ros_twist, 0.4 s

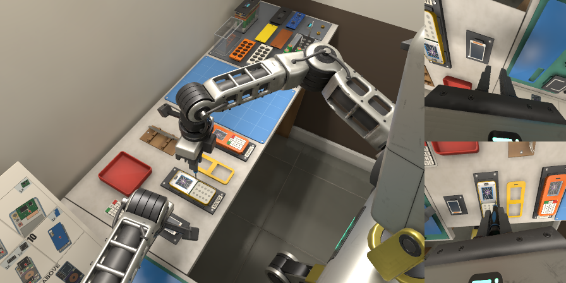R 463 -11 106, 1 0 -100, 33 -94 0, 16. L 425 178 61, 20 -7 -98, -22 97 -11, 20. Base. Camera 160 307 759, 38 -48 -79, -76 -65 3

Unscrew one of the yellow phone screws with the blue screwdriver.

right_twist: {linear: {x: 0.002, y: 0.000, z: 0.000}, angular: {x: 0.00, y: -0.01, z: 2.20}}
right_gripper: {position: 0.000}
left_twist: {linear: {x: 0.000, y: 0.000, z: 0.000}, angular: {x: 0.00, y: 0.00, z: 0.00}}
left_gripper: {position: 0.020}
cmd_vel: {linear: {x: 0.000, y: 0.000}, angular: {z: 0.000}}
